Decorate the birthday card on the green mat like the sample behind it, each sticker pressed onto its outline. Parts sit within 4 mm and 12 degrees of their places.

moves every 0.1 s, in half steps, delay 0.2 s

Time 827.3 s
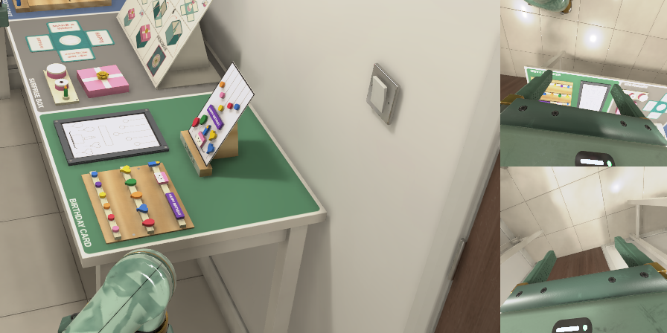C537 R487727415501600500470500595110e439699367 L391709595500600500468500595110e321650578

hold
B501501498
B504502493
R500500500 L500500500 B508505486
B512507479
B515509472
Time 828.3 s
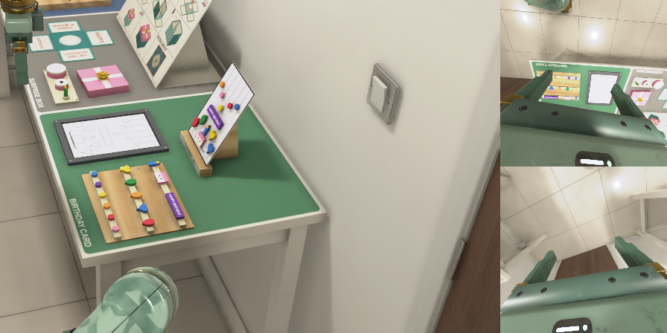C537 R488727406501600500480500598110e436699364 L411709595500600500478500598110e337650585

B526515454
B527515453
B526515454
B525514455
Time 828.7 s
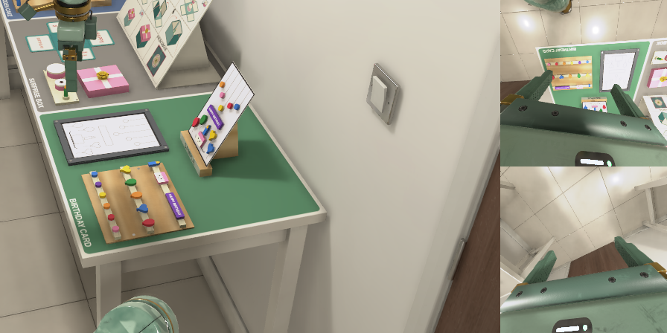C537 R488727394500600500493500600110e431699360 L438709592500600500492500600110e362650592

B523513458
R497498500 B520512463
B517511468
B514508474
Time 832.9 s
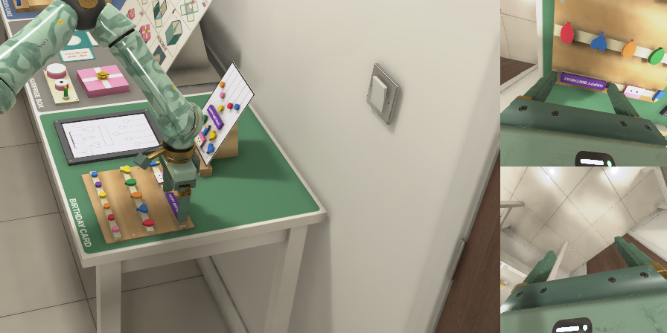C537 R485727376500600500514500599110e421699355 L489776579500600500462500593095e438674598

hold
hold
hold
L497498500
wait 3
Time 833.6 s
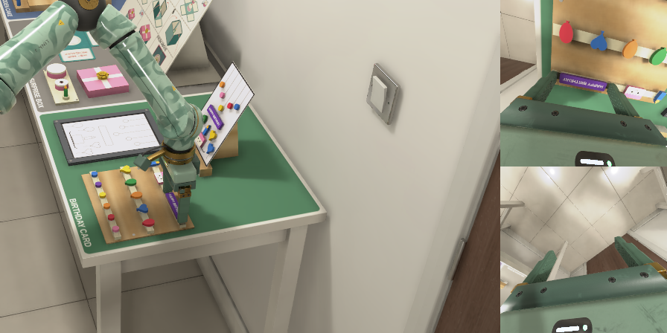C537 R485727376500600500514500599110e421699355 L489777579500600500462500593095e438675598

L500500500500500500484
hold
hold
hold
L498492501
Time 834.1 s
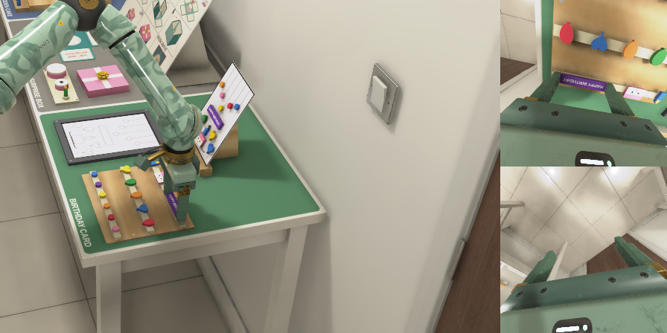C537 R485727376500600500514500599110e421699355 L489777579500600500462500593083e438675598

L498478501500500500494
L491468511
L479468528502500499500
L461472554
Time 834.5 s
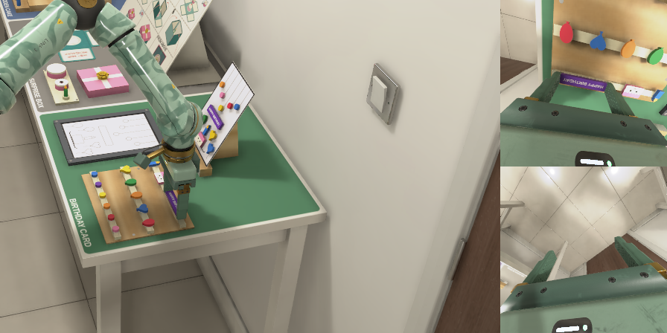C537 R485727376500600500514500599110e421699355 L489775579500600500462500593083e437674599

L446478575
L439486586
L435494587
L434498590
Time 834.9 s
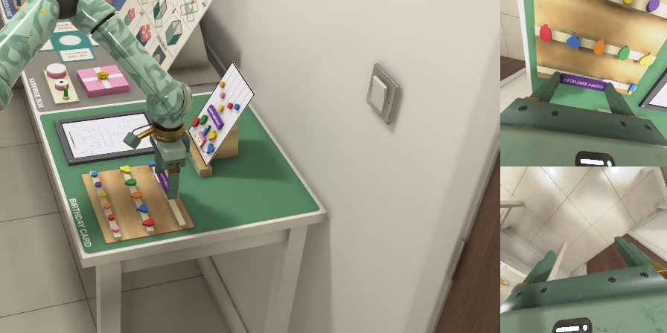C537 R485727376500600500514500599110e421699355 L481769589501600500462500593083e424673606

L434500590
L434500592
L434502592
L434504592
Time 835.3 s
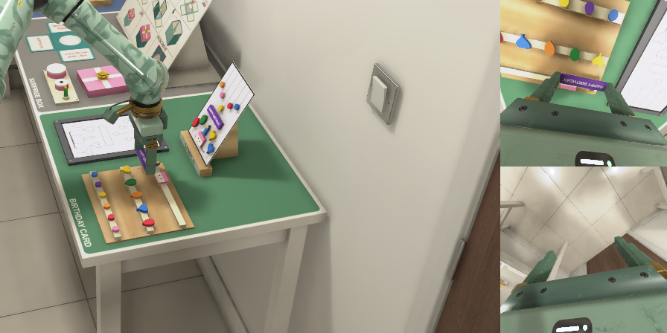C537 R485727376500600500514500599110e421699355 L467769607500600499463501593083e408672610

L433506591
L438506584502498499500
L444508576
L454508563
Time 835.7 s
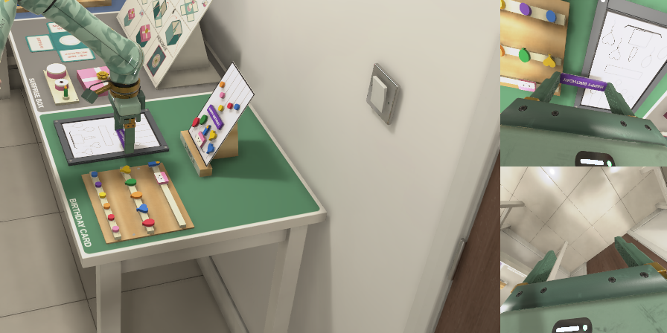C537 R485727376500600500514500599110e421699355 L453770627500600499463501593083e398670610

L465506548
L479504531
L490500513
hold
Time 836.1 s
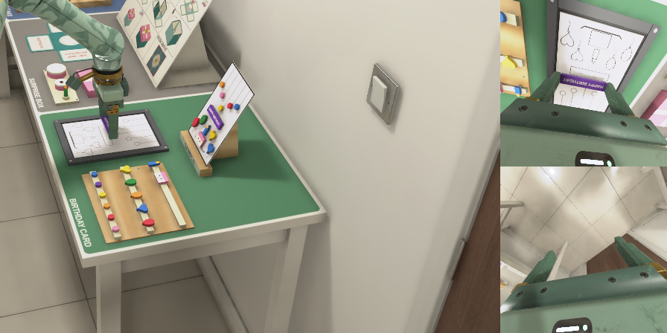C537 R485727376500600500514500599110e421699355 L443772640501600500462501592083e393672611

hold
hold
L497514497
L495528497
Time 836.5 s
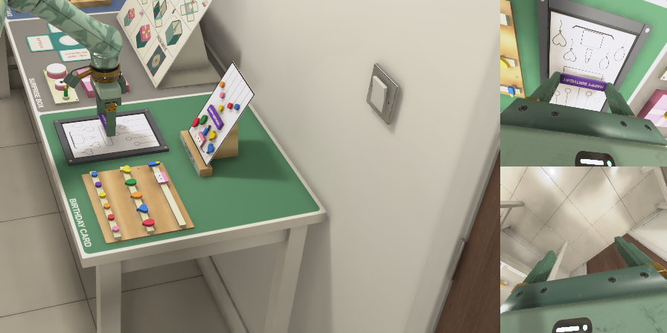C537 R485727376500600500514500599110e421699355 L441772642500600500462500592083e393672611

L496530498
L500520500
L500514500
L500512500
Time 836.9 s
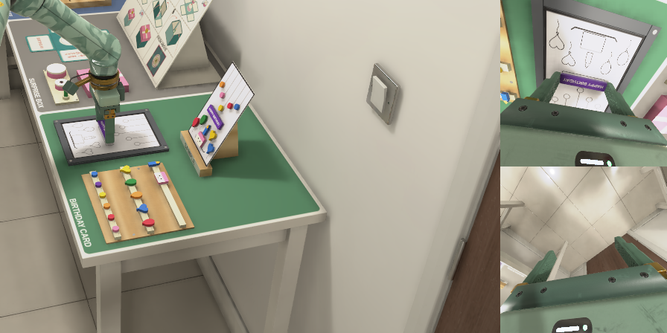C537 R485727376500600500514500599110e421699355 L441777641500600500462500592083e394675612

L500510500
L499510498
hold
hold
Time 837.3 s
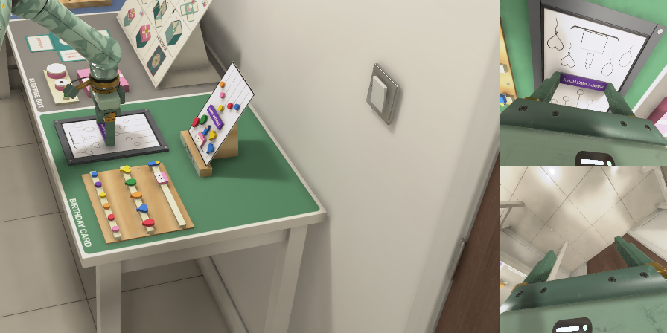C537 R485727376500600500514500599110e421699355 L441779641501600500462500592083e394676613

L499510498498500501510
L499510498498500501506
hold
L500504500500500500500
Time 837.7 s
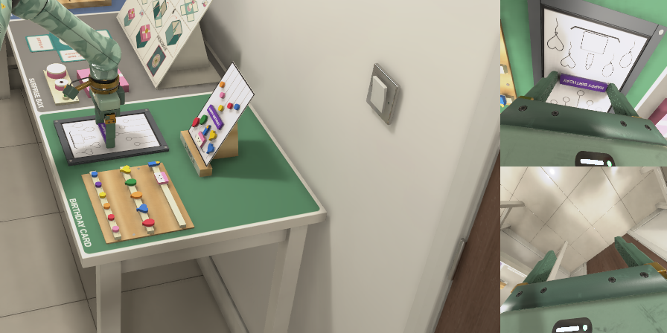C537 R485727376500600500514500599110e421699355 L441779641500600500462500592092e395676613

L500500500
L500486500
L502470496
L509460479
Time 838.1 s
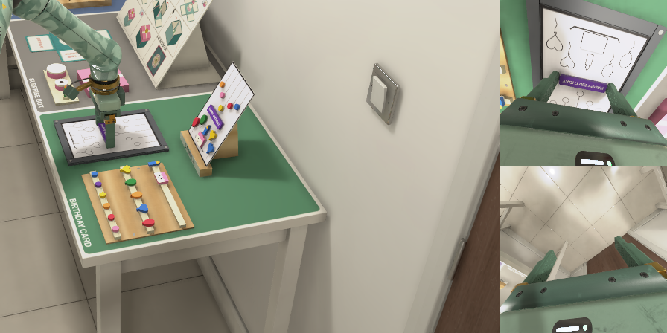C537 R485727376500600500514500599110e421699355 L441779641500600500462500592089e395676613

L519462460
L531472437
L541478418
L545484407
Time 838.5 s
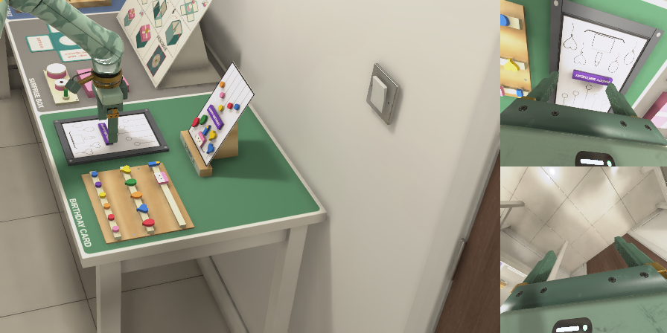C537 R485727376500600500514500599110e421699355 L444772636500600500461500592089e394671611

L545490404
L545494407
L545496407
L546498406
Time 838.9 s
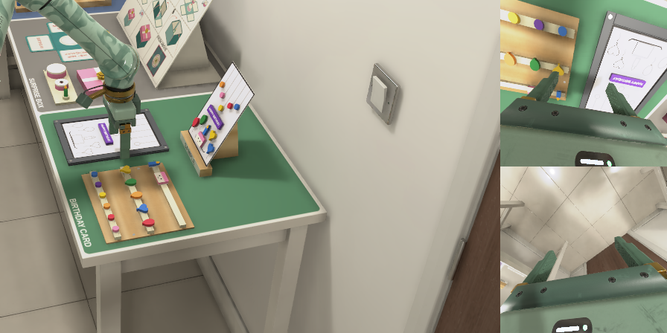C537 R485727376500600499514500599110e421699355 L454769616500600501461499592089e399666608

L545500407
L545502407
L545504407e562508487
L541506415
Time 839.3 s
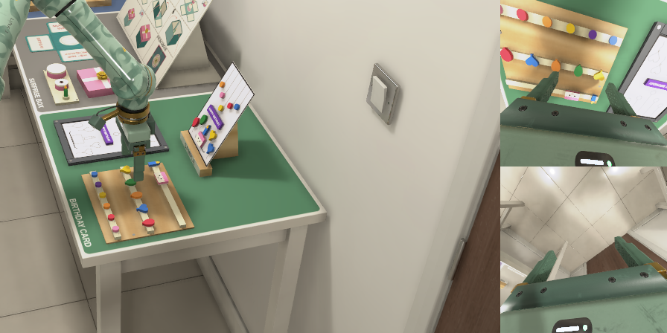C537 R485727376500600499514500599110e421699355 L464768596500600501461499592089e409666607

L536506428
L527506443497500500500
L520506459
L512502480
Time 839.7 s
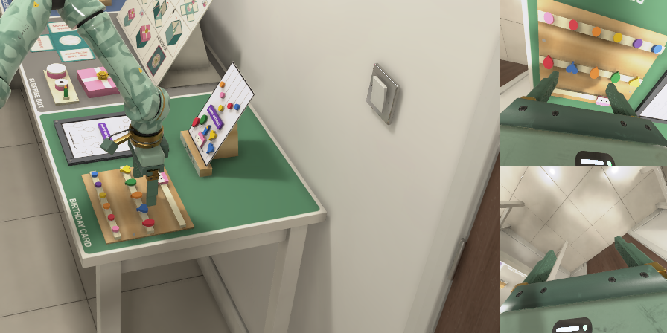C537 R485727376500600499514500599110e421699355 L473770579500600501461499592089e422667603

L505500493
hold
hold
hold
hold
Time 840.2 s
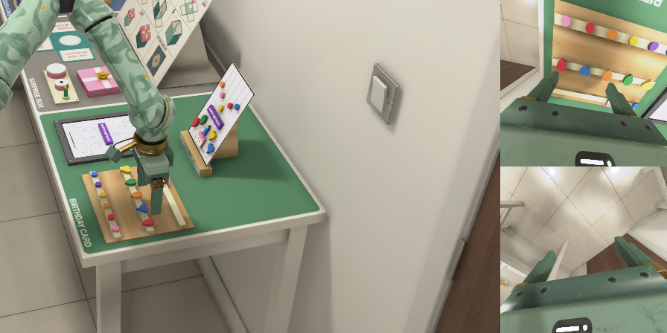C537 R485727376500600500514500599110e421699355 L475771575500600500462500592089e427668601

L497502500500500500460
L494508500500500500460
L493514498500500500460
L492516496500500500486
L492516496
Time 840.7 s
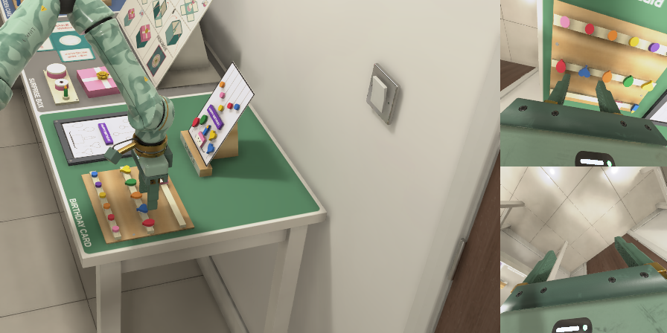C537 R485727376500600500514500599110e421699355 L474772575500600500461500592038e428668601

L490514498
L493512498
L497512500
L500510500
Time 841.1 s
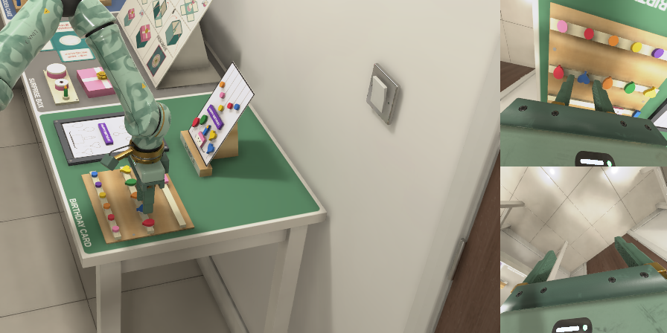C537 R485727376500600500514500599110e421699355 L473775574500600500462500592035e429669601

L500506500
hold
hold
L500498500500500500484
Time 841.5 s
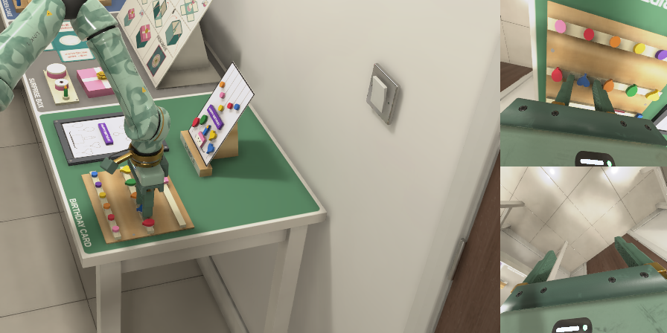C537 R485727376500600500514500599110e421699355 L473777574500600500462500592035e430671601

hold
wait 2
L498498501500500500495
L498486501
L497474503
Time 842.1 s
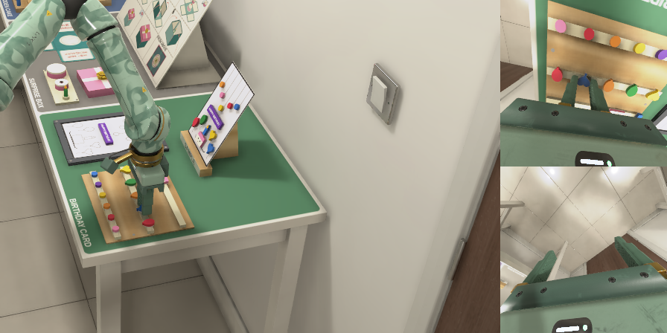C537 R485727376500600500514500599110e421699355 L473777574500600500462500592022e430671601

L484468516
L473470536
L457478557
L443486575
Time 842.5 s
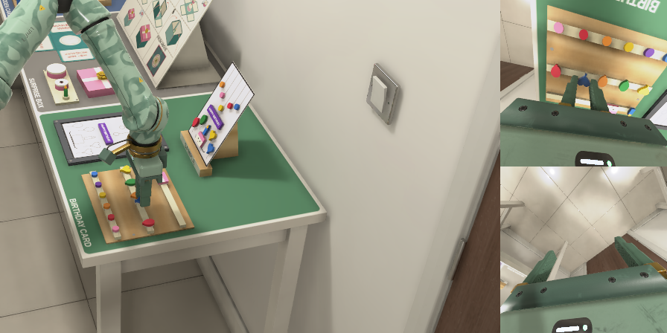C537 R485727376500600500514500599110e421699355 L471772577500600500462500592022e426668602

L438494581503500500500
L438498584
L436502583
L436506585
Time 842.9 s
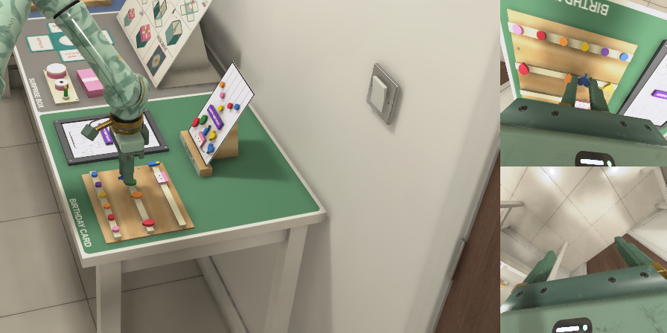C537 R485727376500600500514500599110e421699355 L459769592501600500462501592022e410665606

L436508585
L438508584
L444510576
L451510565
